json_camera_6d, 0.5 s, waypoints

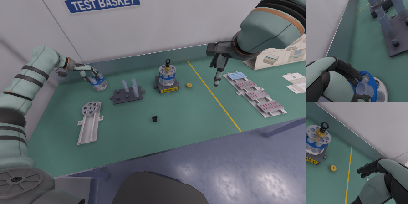R 212 -98 351, 6 60 80, 25 -78 57, 81, tips 13 -10 103, 18 89 104, 3 90 105. L -355 -134 604, 6 60 79, -73 57 -38, 30, tips 13 -18 105, 18 -60 106, 3 -61 106. Base. Camera 463, -6 -60 -80
{"right": {"position": [0.212, -0.098, 0.351], "rotation": [-0.968, -0.162, 0.194, 0.246, -0.781, 0.574], "gripper": 0.081, "thumb": [0.013, -0.010, 0.103], "index": [0.018, 0.089, 0.104], "middle": [0.003, 0.090, 0.105]}, "left": {"position": [-0.355, -0.134, 0.604], "rotation": [0.681, 0.556, -0.477, -0.730, 0.571, -0.376], "gripper": 0.030, "thumb": [0.013, -0.018, 0.105], "index": [0.018, -0.060, 0.106], "middle": [0.003, -0.061, 0.106]}, "base": [0.000, 0.000, 0.000]}

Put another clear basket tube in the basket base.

{"right": {"position": [0.212, -0.098, 0.351], "rotation": [-0.968, -0.162, 0.194, 0.246, -0.781, 0.574], "gripper": 0.081, "thumb": [0.013, -0.010, 0.103], "index": [0.018, 0.089, 0.104], "middle": [0.003, 0.090, 0.105]}, "left": {"position": [-0.352, -0.160, 0.570], "rotation": [0.681, 0.556, -0.477, -0.730, 0.570, -0.376], "gripper": 0.029, "thumb": [0.013, -0.018, 0.105], "index": [0.018, -0.060, 0.106], "middle": [0.003, -0.061, 0.106]}, "base": [0.000, 0.000, 0.000]}
